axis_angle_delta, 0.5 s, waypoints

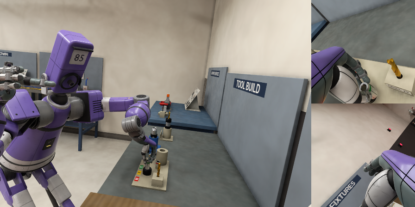R 458 -337 495, 92 39 10, 35 -89 28, 96, tips 15 -12 123, 21 106 124, 4 106 125, -13 107 122. L 506 188 98, 1 0 -100, -34 -94 0, 14, tips 15 -32 124, 24 -61 125, 6 -61 125, -10 -41 59. Base. Camera 915 -634 550, -43 89 -18, 89 45 10

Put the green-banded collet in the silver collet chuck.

right position: 0.0 0.0 0.0
left position: -4.3 10.5 6.1; rotation: -0.01 0.03 1.00 13.9; gripper: 0.0; thumb: 0.2 -1.6 -0.5; index: -0.2 0.8 -0.3; middle: 0.0 0.8 -0.3; ring: 0.0 0.0 -0.2
